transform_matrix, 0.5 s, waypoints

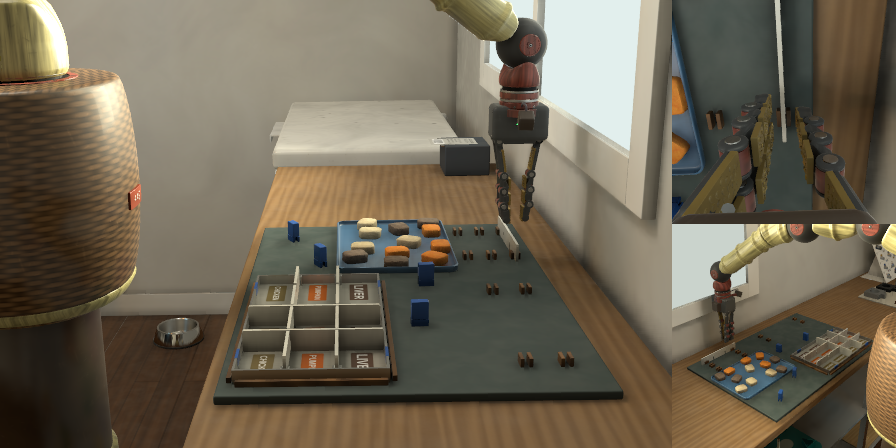R 814 156 92, 0 -1 -100, 100 3 0, 20. Camera 583 -1283 487, -5 96 -28, 100 5 -2
matrix: -0.034 0.999 -0.002 0.814 0.999 0.034 -0.009 0.156 -0.009 -0.002 -1.000 0.092; gripper: 0.020

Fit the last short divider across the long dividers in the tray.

matrix: -0.034 0.999 -0.002 0.813 0.999 0.034 -0.009 0.196 -0.009 -0.003 -1.000 0.064
